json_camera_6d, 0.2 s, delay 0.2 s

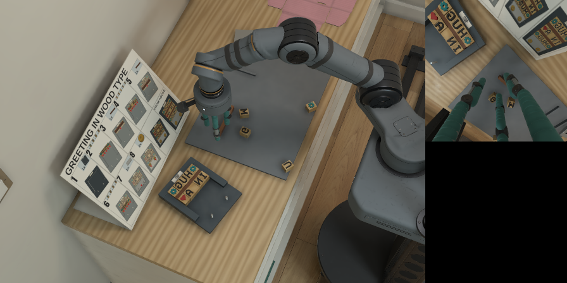R 13 -44 1783, 7 48 87, -88 -38 28, 52. Base. Camera 1644, -6 -47 -88
{"arm": {"position": [0.013, -0.044, 1.783], "rotation": [-0.469, 0.789, -0.396, -0.880, -0.380, 0.284], "gripper": 0.052}, "base": [0.000, 0.000, 0.000]}

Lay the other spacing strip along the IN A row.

{"arm": {"position": [0.032, -0.096, 1.830], "rotation": [-0.428, 0.811, -0.399, -0.902, -0.351, 0.253], "gripper": 0.052}, "base": [0.000, 0.000, 0.000]}
